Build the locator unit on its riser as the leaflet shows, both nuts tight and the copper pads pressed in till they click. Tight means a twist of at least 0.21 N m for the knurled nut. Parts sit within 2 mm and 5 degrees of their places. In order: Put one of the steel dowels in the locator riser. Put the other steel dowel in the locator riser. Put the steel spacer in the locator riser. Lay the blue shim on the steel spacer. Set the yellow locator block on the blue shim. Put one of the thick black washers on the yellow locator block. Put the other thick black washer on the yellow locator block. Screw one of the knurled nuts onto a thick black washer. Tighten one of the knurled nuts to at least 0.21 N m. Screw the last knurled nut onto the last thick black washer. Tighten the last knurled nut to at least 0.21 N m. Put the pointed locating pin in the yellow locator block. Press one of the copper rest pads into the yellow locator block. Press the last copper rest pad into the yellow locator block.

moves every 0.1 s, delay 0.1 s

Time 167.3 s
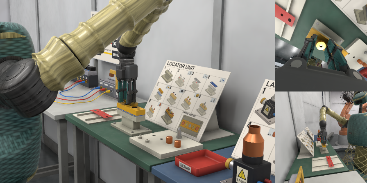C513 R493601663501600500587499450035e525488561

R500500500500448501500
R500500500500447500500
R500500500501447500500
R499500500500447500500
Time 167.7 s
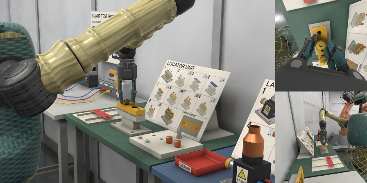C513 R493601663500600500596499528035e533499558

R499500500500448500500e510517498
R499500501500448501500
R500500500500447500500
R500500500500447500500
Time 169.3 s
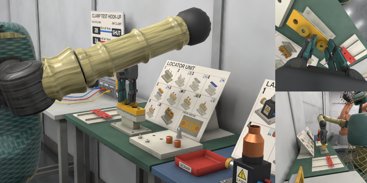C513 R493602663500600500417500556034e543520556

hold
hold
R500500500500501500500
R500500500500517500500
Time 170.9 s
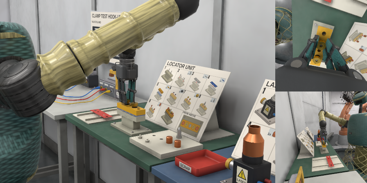C513 R493602663500600501596500529024e533498559

R500500500499551500500
R500500500499551499500
R500501500499552499500
R500501500499552499500
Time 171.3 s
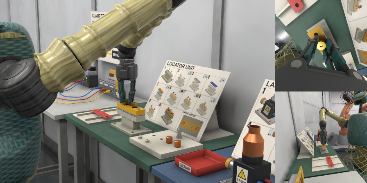C513 R493602663500600500588500453024e526489561

R500501500499551499500
R500501500499551499500
R500501500499551499500
R500501500499551499500
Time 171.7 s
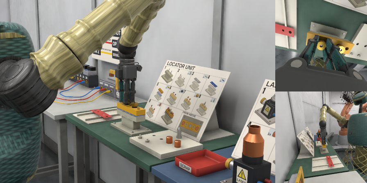C513 R493601663500600500529500404024e516479564

R500501500499551499500
R500501500499551499500
R500501500499551499500
R500501500499552499500
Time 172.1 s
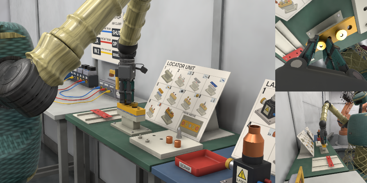C513 R493601663499600500453500412024e504470569

R500501500499552499500
R500502500499551499500
R500502500499550500500
R500502500499534500500
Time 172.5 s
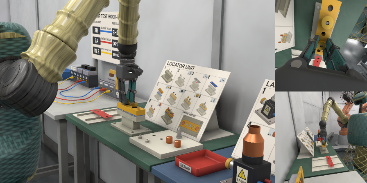C513 R493601663499600501404500470024e489462574

hold
hold
R500501500499500500511
hold
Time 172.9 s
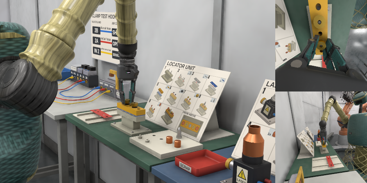C513 R493602663499600500402500482030e486461576

hold
hold
R499500500500498500500
R499500500500481500500
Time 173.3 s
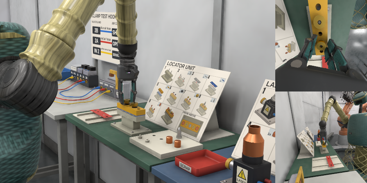C513 R493602663499600500402499481035e486462576

R500500500500460500500
R501500500501449500500
R501500499501447500500e535517487
R499499500500447500500
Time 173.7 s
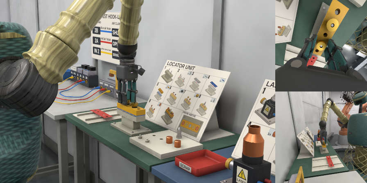C513 R494602663500600500437500422035e500468570

R498499501500447500500
R500501500500447501500
R501501500500447501500
R500500500501447500500
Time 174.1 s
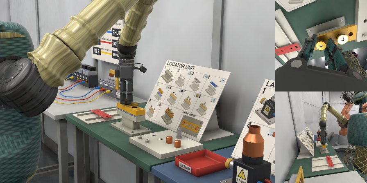C513 R494602663500600499514499401035e515478565

R499499500501447500500e523522491
R499500500500447500500
R500500500500447500500
R500500500500447500500
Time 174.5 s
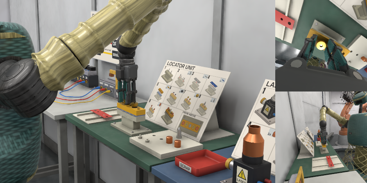C513 R493602663501600500582500442035e525488561

R500500500500447501500
R499500500500447501500
R500501500500447500500
R500501500500447500500
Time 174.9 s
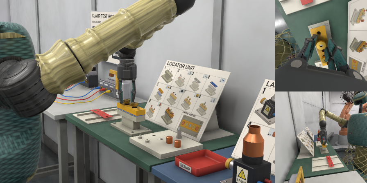C513 R493602663500600500598500520035e533499559

R499500500500447500500
R500499500501448500500
R500500500500449500500
R499500500500449500500
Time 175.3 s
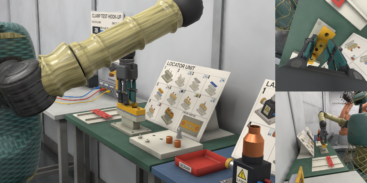C513 R493602663500600500554500584035e538507557

R499500501500449500500
R500500500500450500500
R500500500500449500500
R499500500500449500500
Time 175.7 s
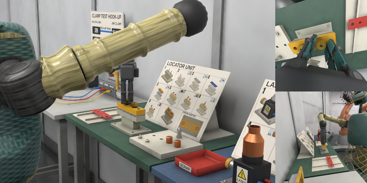C513 R493602663500600500479500598035e541515556

R500500501500449500500
R500500500500450500500
R500500500500450500500
R500500500500457500500
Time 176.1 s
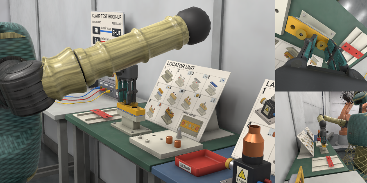C513 R493602663500600500417500556035e544520556

R499500500500477500500
R499500500500494500500
hold
hold
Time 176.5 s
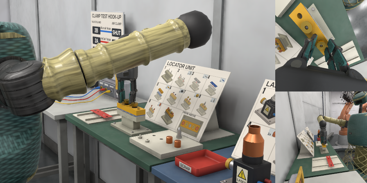C513 R493602663500600500407500537035e544522556

R500500500500500500479
hold
hold
R500500500
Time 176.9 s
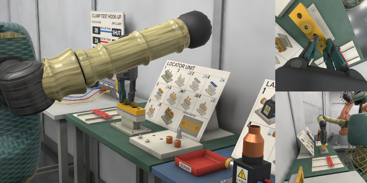C513 R493602663500600500407500537024e544522556

R500500500500508500500
R500500500500528500500
R500500500499544500500
R500500500499549500500
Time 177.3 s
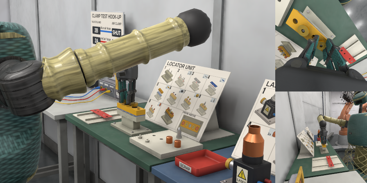C513 R493602663500600500427499569024e543519556

R500500500499551500500
R500500500499550500500
R500500500499550500500
R500500500499551500500
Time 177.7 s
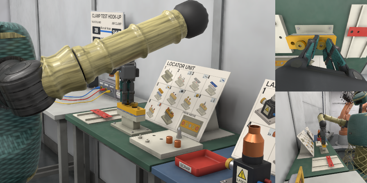C513 R493602663499600501496499600024e540512557

R500500500499550500500
R500500500499551500500e492486504
R500500500499552500500
R500500500499553500500
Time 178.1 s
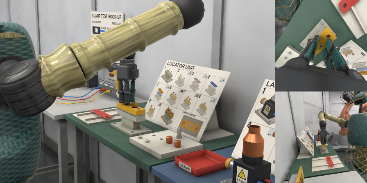C513 R493602663500600501568499574024e537505557

R500500500499553500500
R500500500499553500500
R500501500499552500500
R500501500499553500500
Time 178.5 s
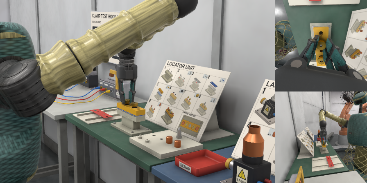C513 R493602663500600501600500502024e532497559

R500501500499553500500
R500501500499553500500
R500501500499553500500
R500501500499553500500
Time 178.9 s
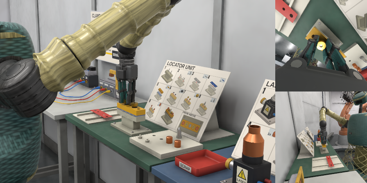C513 R493602663500600501570500429024e524487561

R500501500499552500500
R500501500499553500500
R500501500499553500500
R500501500499553500500
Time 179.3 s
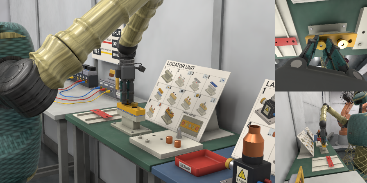C513 R493602663500600501497501400024e514477565

R500501500498553500500
R500501500498553499500e463476516
R500501500499551499500
R500501500499535499500
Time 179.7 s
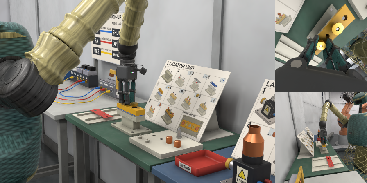C513 R493602663500600500428500430024e500468570

R500500500499514500500
hold
hold
R500500500500502500520
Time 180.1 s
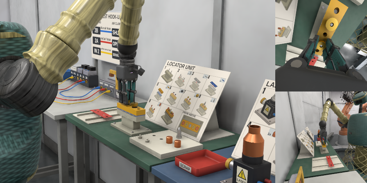C513 R493602663500600500421500439024e498466571

hold
hold
hold
hold
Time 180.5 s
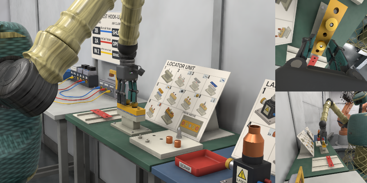C513 R493602663499600500420500440044e498466571

hold
R500493500
R500486499500499500489
R502480496500495500500
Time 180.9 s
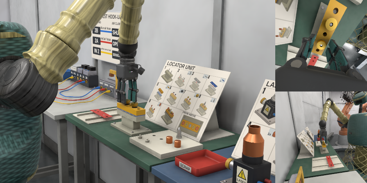C513 R494599663500600500420500440042e498465570

R506478493500488500500
R515483486500475500500
R522492479500463500500
R525499476500458500500
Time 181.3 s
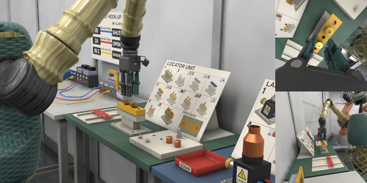C513 R499592657500600500447500415033e507466558

R525502476500457500500
R525504476500457500500
R525505475500457500500
R525506476500457500500e529522468
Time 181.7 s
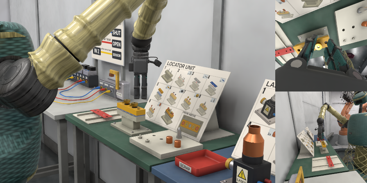C513 R511593646500600500510500401033e524476542

R525507476500457500500
R525508476500457500500
R525508475500457500500
R525509475500457500500
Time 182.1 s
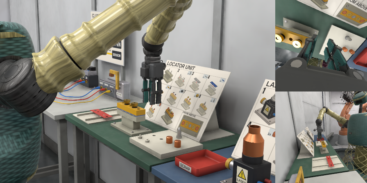C513 R522597635500600500569500428033e535487527

R524510476500457500500
R524510476500456499500
R525510476500457499500
R525510476500457500500
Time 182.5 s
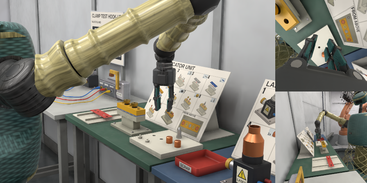C513 R533601624500600501599500486033e543498512

R524511477500458500500
R521511480500463500500
R517510483500470500500
R512508489500479499500
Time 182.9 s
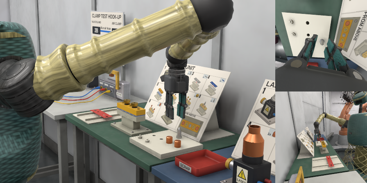C513 R542606614499600501591500541033e547508501

R507506494500488499500
R502503497499495500500
hold
hold
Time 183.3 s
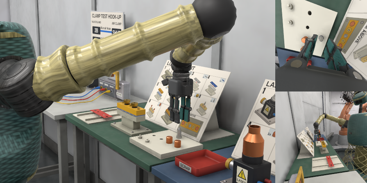C513 R544608612500600500586500551033e547509499

hold
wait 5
R500504501
R500509501
R499516500500499500500
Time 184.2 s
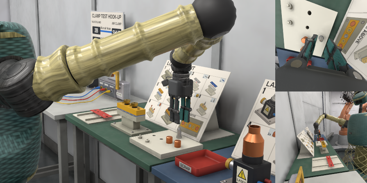C513 R544610612500600500586500550033e548510500

R499520500
R500518500
R500514501
R499509500
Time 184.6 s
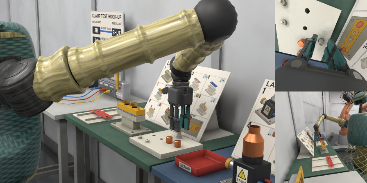C513 R544618612500600500586500551033e549513502

R499505500
hold
hold
R500500500500500500467
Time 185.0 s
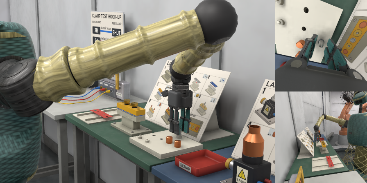C513 R544619612500600500586500551033e549514502

hold
hold
hold
hold
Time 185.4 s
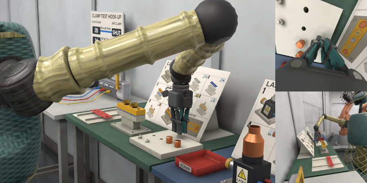C513 R544619612500600500586500551011e549514502

hold
R499493500
R499486500
R499479500
R498474502
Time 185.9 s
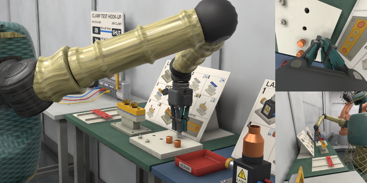C513 R544615612500600500586500551011e548511501

R492471508
R485471514
R476473522
R469474528
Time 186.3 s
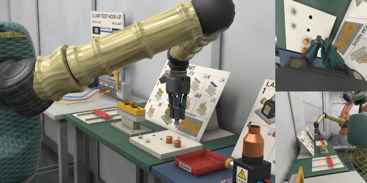C513 R539603617500600500586500551011e546505505

R466475531
R466477531
R466480531
R464481532
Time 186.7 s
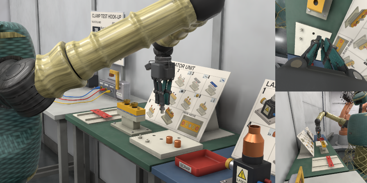C513 R525593630500600500586500551011e542497519

R463484533
R463486534
R464491534
R465498532
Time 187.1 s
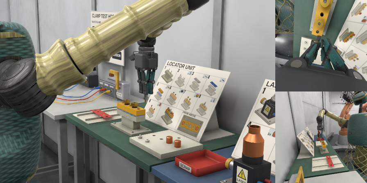C513 R509586645500600500586500551011e536491537

R471508526
R479515519
R489516510
R496511503
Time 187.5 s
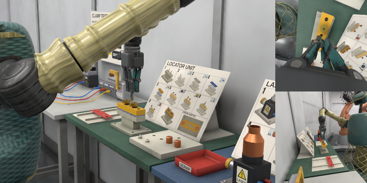C513 R498590656500600500586500551011e533492549

R499505499
hold
R500500500
hold
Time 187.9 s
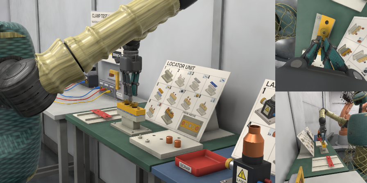C513 R497592656500600500586500551011e533492549

hold
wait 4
R500502501
R500505501
R500506500
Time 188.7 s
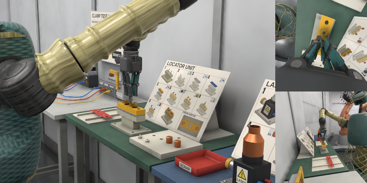C513 R498593656500600500586500551011e533493550

R500505500
R500505500
R499506500
R499506500
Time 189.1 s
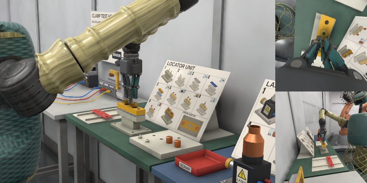C513 R498596656500600500586500551011e534494550

R500505500
R500504500
R500504500
hold
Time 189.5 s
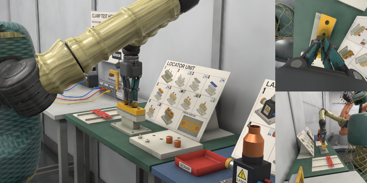C513 R498598656500600500586500551011e534495551

hold
R500501500500500500522
hold
R500500500
hold
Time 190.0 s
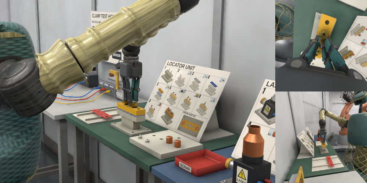C513 R498598656500600500586500551034e534495551

hold
hold
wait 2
R499494500
R499487500
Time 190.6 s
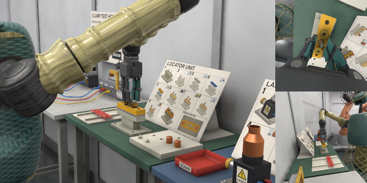C513 R498598656500600500586500551033e534494551

R500480500
R502476497500500500506
R509481485
R518490471
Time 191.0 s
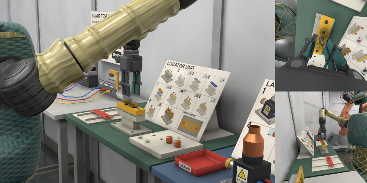C513 R498589655500600501586500551039e534491545

R524500462
R526508459
R525513460
R525514461
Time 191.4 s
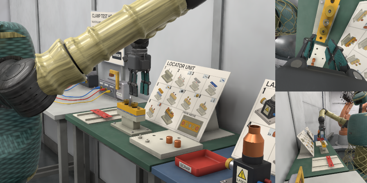C513 R509590638500600501586500551039e539494526

R525516460
R525518460
R525519460
R525519461
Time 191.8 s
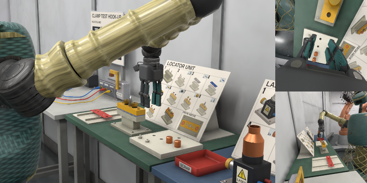C513 R520598620500600501586500551039e543500507

R524519462
R523519464e505520460
R519518468
R516516475
